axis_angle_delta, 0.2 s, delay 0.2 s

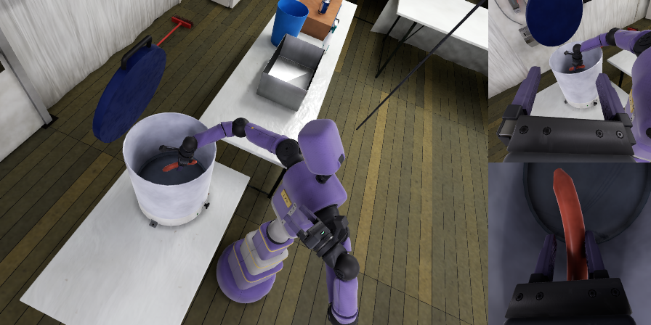R 385 -408 413, 24 -10 -97, -27 -96 3, 33. L 196 100 860, 28 -96 -7, -91 -24 -34, 68. Camera 568 276 1552, -35 -44 -82, -91 38 18

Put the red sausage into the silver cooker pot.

right position: -3.8 0.5 -8.5; rotation: 0.35 0.69 -0.64 13.0; gripper: 2.8
left position: 0.0 0.0 0.0; rotation: -1.00 -0.02 0.02 0.1
